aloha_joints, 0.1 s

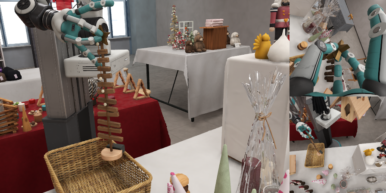R joints 99 1 137 79 77 -47, 241 -379 522, 94 -16 -29, -17 -99 0, 6, tips 0 -11 146, 89 -29 145, 6 9 146, -6 9 145, -98 -32 141. Torso joints 815. Camera 521 -1083 558, -21 94 -29, 98 20 -4
[1.733, 0.023, 2.398, 1.377, 1.345, -0.824, 0.04, 0.000, -0.011, 0.146, 0.089, -0.029, 0.145, 0.006, 0.009, 0.146, -0.006, 0.009, 0.145, -0.098, -0.032, 0.141, 0.815]

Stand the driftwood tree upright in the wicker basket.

[1.780, 0.151, 2.369, 1.384, 1.338, -0.926, 0.04, 0.000, 0.012, 0.129, 0.089, -0.029, 0.145, -0.006, -0.011, 0.131, 0.006, -0.009, 0.131, -0.100, -0.032, 0.140, 0.815]
